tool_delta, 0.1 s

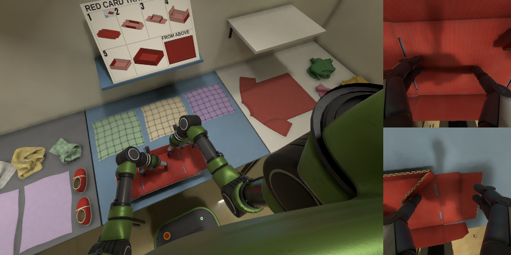R -50 889 390, 10 99 4, 92 -11 37, 100, tips 0 -59 145, 12 58 146, -12 57 146. L -189 921 285, -1 100 0, 97 1 24, 100, tips 0 59 146, 12 -58 147, -12 -58 147. Base. Camera 940, 0 86 51, 100 0 0

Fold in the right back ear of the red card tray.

R498505500500500500501t500499500i500500500m500500500 L498500512499500500485t500498501i500509502m500501501 B500500500
